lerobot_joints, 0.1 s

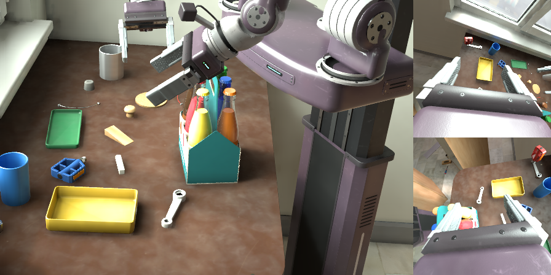R joints 43 14 42 117 61 51 13, 302 -206 313, 24 71 -67, 92 -38 -7, 94. L joints 2 -2 31 132 -52 -38 -150, 424 94 410, 63 -46 -62, -48 -86 14, 94. Torso joints 889. Base. Camera 904 1074 951, -44 -73 -52, -87 49 6
{"right_j1.pos": 42.8, "right_j2.pos": 14.1, "right_j3.pos": 41.6, "right_j4.pos": 117.4, "right_j5.pos": 60.8, "right_j6.pos": 51.3, "right_j7.pos": 13.5, "right_grip.pos": 100, "left_j1.pos": 2.0, "left_j2.pos": -2.2, "left_j3.pos": 31.0, "left_j4.pos": 132.1, "left_j5.pos": -51.8, "left_j6.pos": -37.6, "left_j7.pos": -150.2, "left_grip.pos": 100, "t1.pos": 888.9, "forward.pos": 0.0, "left.pos": 0.0, "turn_left.pos": 0.0}

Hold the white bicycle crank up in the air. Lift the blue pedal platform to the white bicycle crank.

{"right_j1.pos": 39.6, "right_j2.pos": 18.2, "right_j3.pos": 40.2, "right_j4.pos": 112.2, "right_j5.pos": 56.0, "right_j6.pos": 51.9, "right_j7.pos": 12.1, "right_grip.pos": 100, "left_j1.pos": -0.9, "left_j2.pos": -0.5, "left_j3.pos": 30.9, "left_j4.pos": 132.1, "left_j5.pos": -49.7, "left_j6.pos": -34.9, "left_j7.pos": -145.9, "left_grip.pos": 100, "t1.pos": 888.9, "forward.pos": 0.0, "left.pos": 0.0, "turn_left.pos": 0.0}
